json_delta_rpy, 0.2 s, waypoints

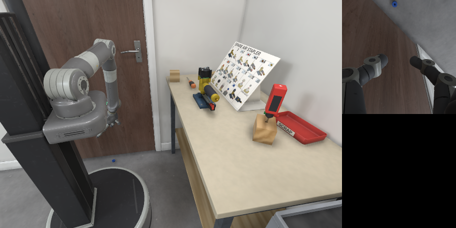R 75 531 453, -32 28 -90, -76 -65 7, 41, tips 0 -33 175, 30 125 157, 0 31 178, -30 123 158. Base. Camera 273 -681 1295, 22 81 -54, 96 -27 -1

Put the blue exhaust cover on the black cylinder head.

{"arm": {"position": {"x": 0.0, "y": 0.1, "z": -17.2}, "thumb": {"thumb_x": 0.0, "thumb_y": -0.2, "thumb_z": 0.0}, "index": {"index_x": 0.0, "index_y": 0.8, "index_z": -0.7}, "middle": {"middle_x": 0.0, "middle_y": 0.4, "middle_z": 0.1}, "ring": {"ring_x": 0.0, "ring_y": 1.7, "ring_z": -1.7}}, "base": {"forward": -0.1, "left": 0.0, "turn_left": 0.0}}
